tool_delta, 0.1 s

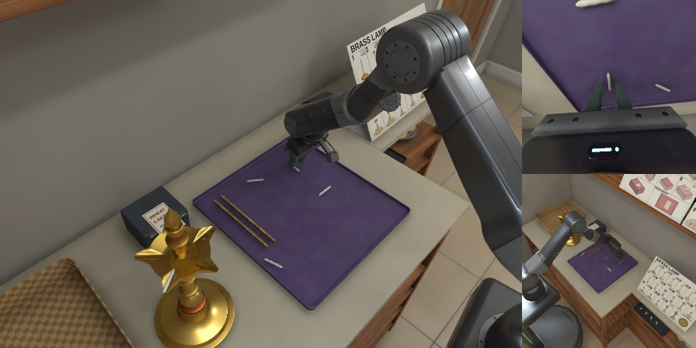R 110 799 819, -19 96 23, -77 0 -64, 24. Base. Camera 835, 1 72 69, 100 -1 0

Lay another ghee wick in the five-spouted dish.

R505500517500500500500 B500500500
